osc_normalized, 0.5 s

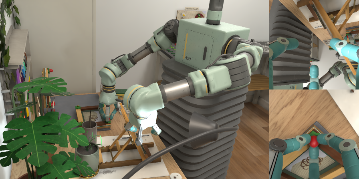R 444 -201 62, 0 0 -100, 100 -9 0, 13, tips 0 -15 146, 12 7 147, -12 7 146. L 507 156 235, -49 -45 -75, 87 -35 -36, 61, tips 0 39 147, 33 -19 146, -33 -19 146. Base. Camera 1058 807 763, -55 -72 -42, -81 58 6

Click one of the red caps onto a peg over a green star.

[0.001, 0.003, -0.007, 0.000, 0.000, 0.000, 0.54, 0.000, -0.089, 0.013, 0.092, 0.055, 0.017, -0.083, 0.049, 0.017, 0.000, 0.000, 0.000, 0.000, 0.000, 0.000, 0.14, 0.000, 0.000, 0.000, 0.000, 0.000, 0.000, 0.000, 0.000, 0.000, 0.000, 0.000, 0.000]
